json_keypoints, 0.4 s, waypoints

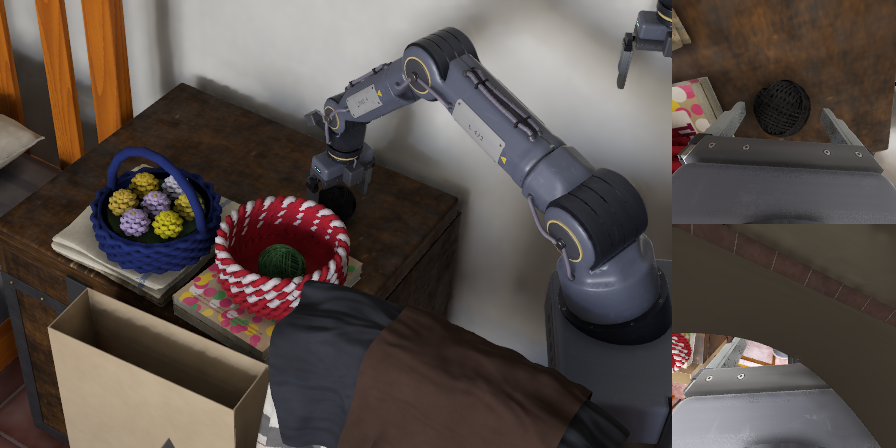R 441 66 1012, 0 0 -100, 0 -100 0, 110. L 486 588 662, 9 6 -99, 67 -74 2, 110. Camera -1143 495 2038, 75 4 -66, 9 -99 4
{"right": {"points": [441.1, 66.6, 1132.5, 440.8, 131.4, 1012.4, 440.8, 1.4, 1012.6]}, "left": {"points": [475.5, 581.0, 781.8, 530.2, 540.0, 663.6, 442.5, 635.9, 661.3]}}

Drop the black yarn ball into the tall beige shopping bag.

{"right": {"points": [440.9, 66.3, 1132.5, 440.7, 131.2, 1012.5, 440.7, 1.2, 1012.6]}, "left": {"points": [477.5, 581.4, 758.3, 518.4, 556.2, 639.5, 457.8, 622.6, 638.5]}}
